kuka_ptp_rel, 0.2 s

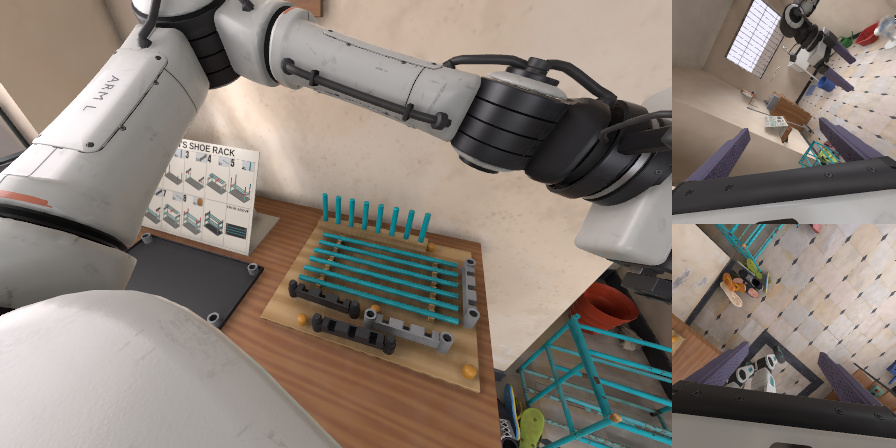R joints 30 107 -17 123 -70 93 -118, 300 -420 266, 0 0 -100, -57 -82 0, 128. L joints 120 29 -107 113 32 -6 33, 454 -152 450, 30 -93 -20, -66 -5 -75, 128. Torso joints 394. Base. Head 40 40. Camera 135 55 573, 59 49 -64, 64 -77 0

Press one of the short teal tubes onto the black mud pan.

R: PTP_REL {A1 0.03, A2 0.03, A3 0.12, A4 -0.05, A5 0.10, A6 0.11, A7 -0.03}
L: PTP_REL {A1 -1.59, A2 1.24, A3 -1.05, A4 -1.35, A5 5.64, A6 -12.44, A7 13.86}
SET_torso({t1 -0.8})
